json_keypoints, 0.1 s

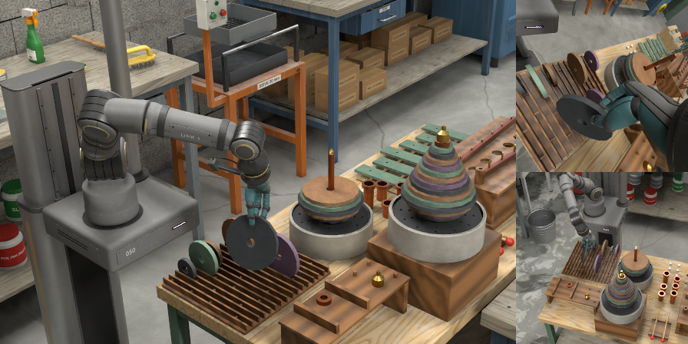R 460 96 185, 9 -33 -94, -26 90 -34, 6, tips 13 29 104, 17 47 105, 3 48 105. Base. Camera 1501 -949 1089, -62 63 -47, 73 68 -4
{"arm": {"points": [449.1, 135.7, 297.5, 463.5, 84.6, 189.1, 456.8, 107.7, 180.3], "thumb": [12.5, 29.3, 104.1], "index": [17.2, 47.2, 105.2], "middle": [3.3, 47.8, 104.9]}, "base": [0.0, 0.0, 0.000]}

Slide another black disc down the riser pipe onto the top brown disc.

{"arm": {"points": [424.2, 188.1, 311.1, 458.0, 120.5, 217.4, 450.5, 135.3, 206.2], "thumb": [15.6, 51.7, 94.4], "index": [16.6, 32.8, 98.8], "middle": [4.1, 41.2, 101.9]}, "base": [0.1, -0.2, 0.000]}
